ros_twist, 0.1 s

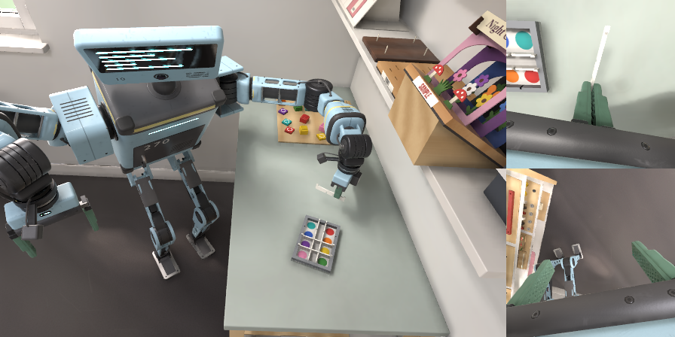R 466 -372 271, 0 0 -100, 0 -100 0, 110. L 587 381 78, 0 0 -100, -40 92 0, 2. Base. Camera 982 -276 856, -57 43 -70, 56 83 5

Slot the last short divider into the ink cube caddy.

right_twist: {linear: {x: 0.000, y: 0.000, z: 0.000}, angular: {x: 0.00, y: 0.00, z: 0.00}}
right_gripper: {position: 0.110}
left_twist: {linear: {x: 0.146, y: -0.190, z: -0.017}, angular: {x: 0.02, y: -0.02, z: 0.39}}
left_gripper: {position: 0.000}
cmd_vel: {linear: {x: 0.000, y: 0.000}, angular: {z: 0.00}}
